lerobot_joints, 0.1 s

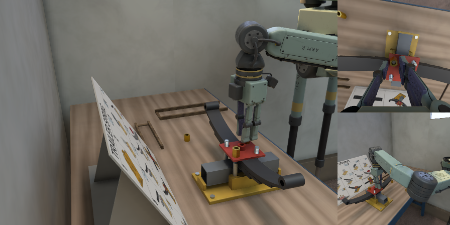R joints -67 102 76 101 76 101 153, 699 127 135, 0 0 -100, 16 99 0, 27. Torso joints 582. Base. Camera 1268 666 515, -49 -78 -39, -84 54 -3
{"j1.pos": -66.9, "j2.pos": 102.1, "j3.pos": 76.3, "j4.pos": 100.5, "j5.pos": 75.6, "j6.pos": 100.8, "j7.pos": 152.9, "grip.pos": 23, "t1.pos": 581.7, "forward.pos": 0.0, "left.pos": 0.0, "turn_left.pos": 0.0}

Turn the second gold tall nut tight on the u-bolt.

{"j1.pos": -66.9, "j2.pos": 102.2, "j3.pos": 76.4, "j4.pos": 100.6, "j5.pos": 75.5, "j6.pos": 100.7, "j7.pos": 151.5, "grip.pos": 27, "t1.pos": 581.7, "forward.pos": 0.0, "left.pos": -0.1, "turn_left.pos": 0.0}
